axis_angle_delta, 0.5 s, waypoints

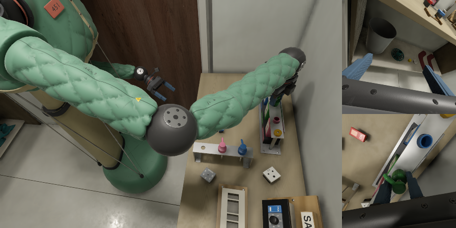R 902 -107 958, 0 1 -100, 77 64 0, 31. L 397 129 756, 79 -43 -44, -31 -89 33, 110. Base. Camera 640 -683 1693, -19 57 -80, 98 8 -17

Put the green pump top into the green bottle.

right position: 0.0 0.0 -0.2; rotation: 0.00 0.01 -1.00 62.5; gripper: 2.1
left position: 0.0 0.0 0.0
base: 0.0 0.0 0.0
